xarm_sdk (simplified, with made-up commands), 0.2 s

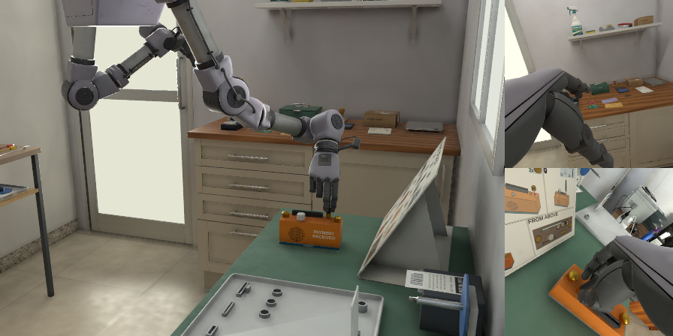R 417 -361 107, 0 0 -100, -70 -71 0, 16, tips 15 31 124, 22 63 125, 5 63 125, -12 42 59, -28 39 54. L 439 332 452, 62 -12 -77, -64 -66 -41, 96, tips 15 13 123, 26 -106 124, 5 -107 125, -16 -106 122, -40 -102 103. Base. Camera -487 -1280 550, 56 79 -26, 81 -58 -1
right.set_servo_cartesian([417.3, -361.5, 107.4, 179.9, 0.3, -44.6])
right.set_gripper_position(145)
right.move_thumb(14.7, 31.2, 123.9)
right.move_index(21.8, 62.6, 125.2)
right.move_middle(5.0, 62.6, 124.8)
right.move_ring(-11.6, 41.5, 59.5)
right.move_little(-27.5, 39.4, 53.7)
left.set_servo_cartesian([438.6, 332.1, 452.2, -152.2, -29.1, -58.6])
left.set_gripper_position(850)
left.move_thumb(15.2, 12.5, 122.8)
left.move_index(26.0, -105.8, 124.3)
left.move_middle(5.0, -106.6, 124.9)
left.move_ring(-16.1, -106.4, 121.7)
left.move_little(-39.7, -102.1, 103.2)
base.move(0.0, 0.0, 0.0)

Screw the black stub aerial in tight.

right.set_servo_cartesian([415.9, -359.7, 106.4, 179.9, 0.3, -25.1])
right.set_gripper_position(155)
right.move_thumb(14.7, 30.2, 123.9)
right.move_index(21.7, 62.9, 125.2)
right.move_middle(5.0, 63.1, 125.0)
right.move_ring(-11.6, 40.6, 64.5)
right.move_little(-27.5, 38.4, 57.7)
left.set_servo_cartesian([437.8, 332.5, 451.9, -152.2, -29.1, -58.5])
left.move_thumb(14.5, 12.5, 123.0)
left.move_index(26.0, -105.1, 124.2)
